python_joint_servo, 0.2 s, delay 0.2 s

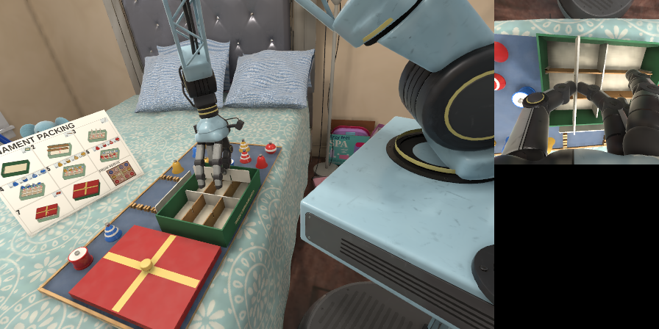R joints -33 45 -36 116 -139 -44 36, 595 58 120, -17 3 -98, -39 91 10, 0, tips 0 -12 175, 30 95 176, 0 8 177, -30 94 176. Torso joints 473. Base. Camera 9 462 570, 64 -55 -54, -70 -70 -12
arm.servo_j([-0.578, 0.786, -0.621, 2.018, -2.429, -0.766, 0.627])
arm.gripper.move(0.000)
arm.move_thumb(0.000, -0.012, 0.175)
arm.move_index(0.030, 0.095, 0.176)
arm.move_middle(0.000, 0.008, 0.177)
arm.move_ring(-0.030, 0.094, 0.176)
torso.move(0.473)
base.move(0.000, 0.000, 0.000)

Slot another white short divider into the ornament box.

arm.servo_j([-0.560, 0.785, -0.604, 2.024, -2.414, -0.750, 0.616])
arm.move_thumb(0.000, 0.006, 0.166)
arm.move_middle(0.000, -0.019, 0.161)
